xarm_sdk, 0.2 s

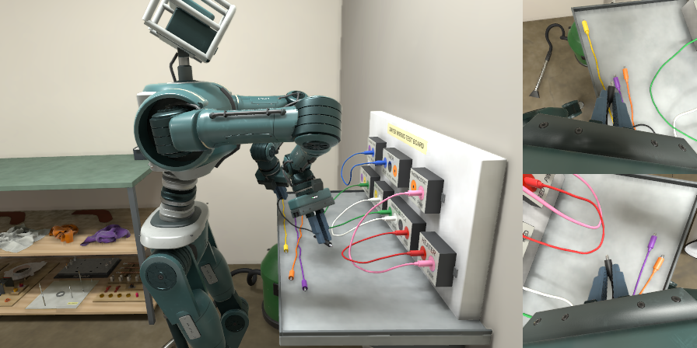R 385 -147 82, 30 -38 -87, -85 -53 -6, 11. L 285 154 92, 27 44 -86, 88 -48 4, 11. Base. Camera 263 -964 507, -4 96 -29, 100 3 -4
right.set_servo_cartesian([385.1, -146.8, 81.8, -176.1, -28.8, -60.1])
right.set_gripper_position(86)
left.set_servo_cartesian([285.5, 154.1, 92.0, 177.5, -30.9, 62.7])
left.set_gripper_position(89)
base.move(0.0, 0.0, 0.0)

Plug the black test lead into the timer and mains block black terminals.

right.set_servo_cartesian([388.3, -151.8, 93.8, -174.9, -28.5, -51.7])
right.set_gripper_position(1)
left.set_servo_cartesian([276.1, 114.6, 117.0, 177.5, -30.9, 52.7])
left.set_gripper_position(4)
base.move(-0.1, -0.1, 0.0)
